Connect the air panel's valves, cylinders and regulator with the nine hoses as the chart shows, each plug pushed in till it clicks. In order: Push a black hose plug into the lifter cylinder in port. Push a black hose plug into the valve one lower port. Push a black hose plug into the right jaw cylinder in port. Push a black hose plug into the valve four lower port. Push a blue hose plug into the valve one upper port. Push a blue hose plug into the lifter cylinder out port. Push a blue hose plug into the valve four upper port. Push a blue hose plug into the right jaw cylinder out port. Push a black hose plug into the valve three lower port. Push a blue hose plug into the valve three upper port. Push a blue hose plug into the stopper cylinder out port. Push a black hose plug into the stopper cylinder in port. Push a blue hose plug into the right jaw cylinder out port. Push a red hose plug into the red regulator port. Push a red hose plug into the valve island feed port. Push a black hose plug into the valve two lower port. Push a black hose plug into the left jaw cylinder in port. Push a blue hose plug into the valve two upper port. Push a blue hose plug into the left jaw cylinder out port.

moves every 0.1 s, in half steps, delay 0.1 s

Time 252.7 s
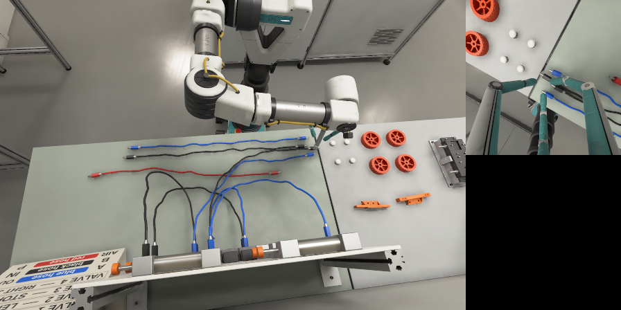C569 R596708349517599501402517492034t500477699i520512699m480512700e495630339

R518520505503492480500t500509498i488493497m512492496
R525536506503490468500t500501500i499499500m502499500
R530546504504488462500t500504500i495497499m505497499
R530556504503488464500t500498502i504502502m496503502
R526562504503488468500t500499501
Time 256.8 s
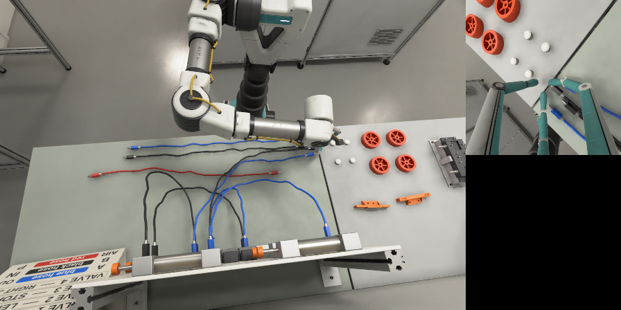C569 R604721350542590509412543482026t500481700i517510700m484510700e485650339

R501514508
R500504514
R499502520
R501500520
R501498518m499500500
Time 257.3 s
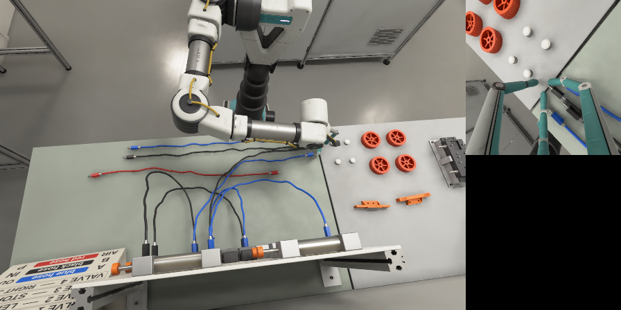C569 R604723352543590509412544482025t500481700i517508699m484510699e484651339

R501486510i499502500
R500472502500500502500
R493450495499500510500
R483436489495500519500
R472432488493500531500i500499500
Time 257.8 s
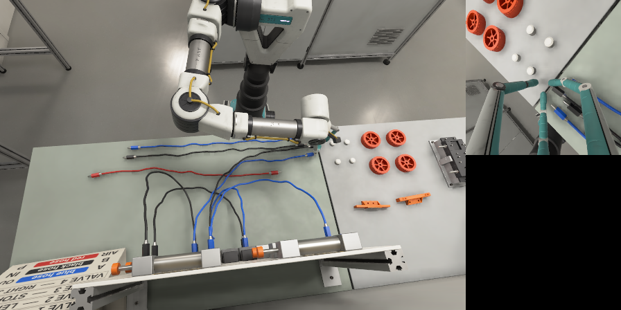C569 R603719353541591509411542481026t500481700i516510699m484510699e485646338

R464438487492500539500
R465450489492500537500
R471464492494500529500
R482478495497500520500
hold
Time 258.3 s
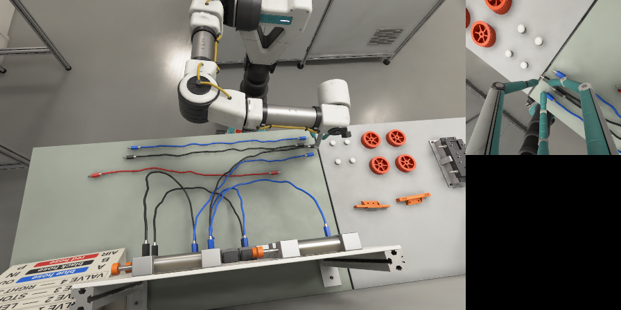C569 R595709350520598504404521480025t500481700i516509699m483510699e492633339

hold
hold
hold
R498514502498502500500
R496530501
